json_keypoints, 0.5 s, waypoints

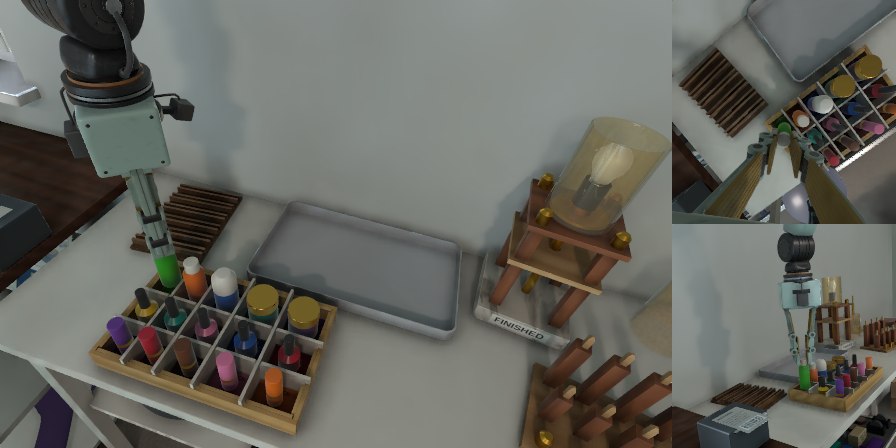R 628 203 147, 0 1 -100, -17 -99 -1, 22. Base. Camera 556 -288 589, 50 55 -67, 79 -61 9
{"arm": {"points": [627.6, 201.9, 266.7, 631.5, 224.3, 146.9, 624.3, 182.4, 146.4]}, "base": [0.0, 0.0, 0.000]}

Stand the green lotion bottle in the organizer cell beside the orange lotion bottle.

{"arm": {"points": [627.1, 203.0, 238.5, 631.9, 229.2, 118.5, 623.0, 177.2, 118.4]}, "base": [0.0, -0.1, 0.000]}
